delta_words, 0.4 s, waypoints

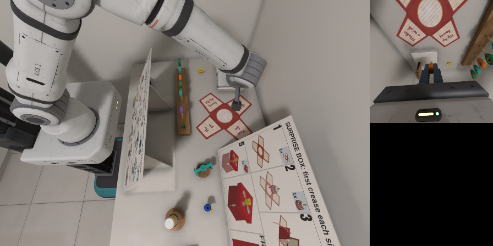R 129 504 407, 1 85 53, -100 1 0, 9. Camera 636, -7 90 44, 100 7 0

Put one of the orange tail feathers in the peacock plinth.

R right 67 up 3 away 17 tipaway 15 cw 1 close 2
